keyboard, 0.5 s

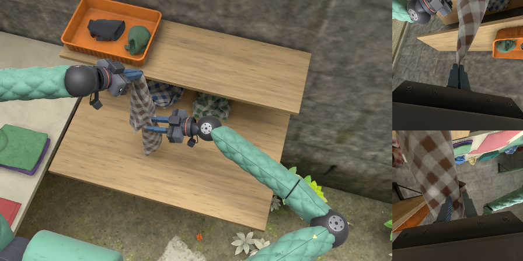R -148 1394 754, -96 21 18, -19 0 -98, 27. L -173 1132 785, 64 57 51, -63 1 78, 2. Base. Camera 1705, 0 89 46, 100 -1 0

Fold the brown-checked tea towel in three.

R> a5 r1 s4 x10 L> x2
